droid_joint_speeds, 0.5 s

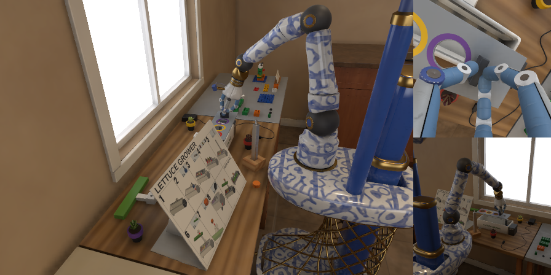R joints 59 12 32 120 5 32 59, 464 -182 176, 34 -1 -94, -1 -100 0, 5, tips 0 -14 146, 4 7 143, -5 7 143. Torso joints 510. Base. Camera 174 977 757, 27 -81 -52, -96 -29 -4

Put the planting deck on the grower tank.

[-0.01, 0.00, 0.00, 0.00, -0.01, 0.00, 0.01, 0.73, 0.000, 0.000, 0.000, 0.000, 0.000, 0.000, 0.000, 0.000, 0.000, 0.000, 0.010, 0.055, 0.008]
